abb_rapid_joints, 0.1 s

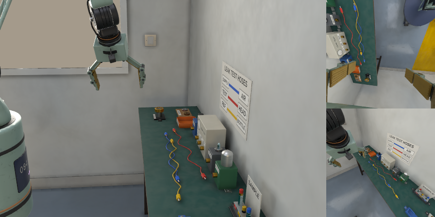R joints -28 22 144 104 19 23, 459 352 330, 12 42 -90, -99 12 -7, 176. Torso joints 265. Base. Camera 506 -1045 708, 9 94 -32, 100 -10 1
MoveAbsJ [-28.5,21.9,144.0,104.0,18.8,22.9], vmax, fine, tool0;
g_MoveTo 176.0;
Set_torso [265.1];
Set_base [0.0,0.0,0.0];

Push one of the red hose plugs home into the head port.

MoveAbsJ [-30.7,24.7,143.1,93.0,8.4,23.4], vmax, fine, tool0;
Set_base [0.0,-0.2,0.0];
